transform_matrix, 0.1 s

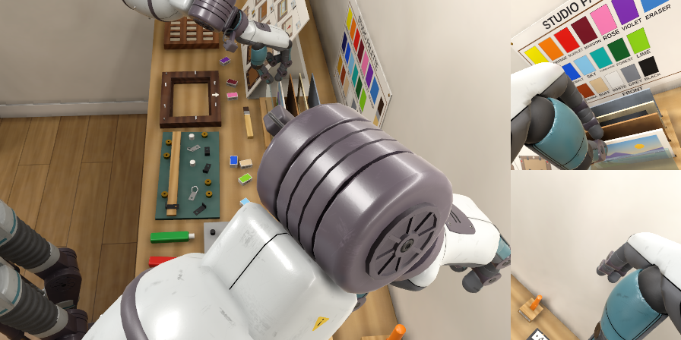R 518 -571 541, 0 0 -100, 100 0 0, 119, tips 21 -14 152, 30 130 154, 6 130 155. L 694 173 177, 14 -4 -99, -99 -3 -14, 0, tips 22 -45 152, 25 -68 153, 8 -54 91. Base. Camera 285 -734 988, 25 60 -76, 94 -34 4
right matrix: -0.001 1.000 -0.001 0.518 1.000 0.001 -0.001 -0.571 -0.001 -0.001 -1.000 0.541; gripper: 0.119; thumb: 0.021 -0.014 0.152; index: 0.030 0.130 0.154; middle: 0.006 0.130 0.155
left matrix: 0.022 -0.990 0.142 0.694 -0.999 -0.027 -0.037 0.173 0.041 -0.141 -0.989 0.177; gripper: 0.000; thumb: 0.022 -0.045 0.152; index: 0.025 -0.068 0.153; middle: 0.008 -0.054 0.091
base: 0.000 0.000 0.000

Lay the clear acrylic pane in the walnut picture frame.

right matrix: -0.001 1.000 -0.001 0.518 1.000 0.001 -0.001 -0.570 -0.001 -0.001 -1.000 0.541
left matrix: 0.022 -0.990 0.141 0.693 -0.999 -0.028 -0.037 0.172 0.041 -0.140 -0.989 0.171; gripper: 0.003; thumb: 0.022 -0.041 0.154; index: 0.024 -0.074 0.155; middle: 0.008 -0.054 0.093
